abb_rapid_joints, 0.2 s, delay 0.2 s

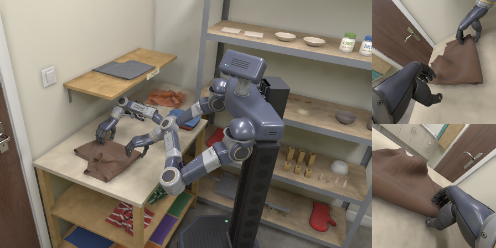R joints 11 59 25 40 27 -84 -77, 677 -264 825, 14 17 -97, 64 74 22, 46, tips 15 17 124, 21 78 126, 4 78 125, -13 78 122, -27 80 110. L joints 8 64 -79 100 15 -94 74, 505 -45 898, 24 -1 -97, -97 6 -24, 46, tips 15 -17 124, 21 -77 125, 4 -77 125, -13 -78 122, -27 -80 109. Torso joints 504. Base. Camera 446 1246 1837, -12 -85 -50, -99 10 7
T_ROB_R: MoveAbsJ [11.2,58.8,25.4,40.4,26.9,-84.1,-76.7], vmax, fine, tool0;
T_ROB_R: g_MoveTo 46.0;
T_ROB_R: Set_thumb [15.0,16.5,124.3];
T_ROB_R: Set_index [20.9,77.6,125.6];
T_ROB_R: Set_middle [4.1,77.5,125.1];
T_ROB_R: Set_ring [-12.6,77.7,121.7];
T_ROB_R: Set_little [-27.5,79.8,109.6];
T_ROB_L: MoveAbsJ [8.4,64.1,-78.9,100.5,14.8,-93.7,74.2], vmax, fine, tool0;
T_ROB_L: g_MoveTo 45.7;
T_ROB_L: Set_thumb [14.8,-16.5,124.3];
T_ROB_L: Set_index [20.7,-77.0,125.0];
T_ROB_L: Set_middle [4.3,-77.5,125.3];
T_ROB_L: Set_ring [-12.6,-77.8,122.1];
T_ROB_L: Set_little [-27.3,-80.3,109.2];
Set_torso [504.0];
Set_base [0.0,0.0,0.0];

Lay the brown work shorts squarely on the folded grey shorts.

T_ROB_R: MoveAbsJ [11.3,58.7,25.5,39.6,27.0,-83.4,-77.2], vmax, fine, tool0;
T_ROB_R: g_MoveTo 38.2;
T_ROB_R: Set_thumb [15.0,21.2,124.3];
T_ROB_R: Set_index [20.9,72.5,125.6];
T_ROB_R: Set_middle [4.1,73.0,125.1];
T_ROB_R: Set_ring [-12.6,73.2,121.7];
T_ROB_R: Set_little [-27.5,77.3,109.6];
T_ROB_L: MoveAbsJ [8.4,64.1,-78.9,100.4,14.9,-93.7,74.2], vmax, fine, tool0;
T_ROB_L: g_MoveTo 46.3;
T_ROB_L: Set_thumb [14.6,-16.1,124.3];
T_ROB_L: Set_index [20.7,-77.0,124.9];
T_ROB_L: Set_middle [3.5,-77.8,125.4];
T_ROB_L: Set_ring [-12.6,-77.6,122.1];
T_ROB_L: Set_little [-27.3,-80.1,109.3];
Set_base [0.2,0.2,0.0];
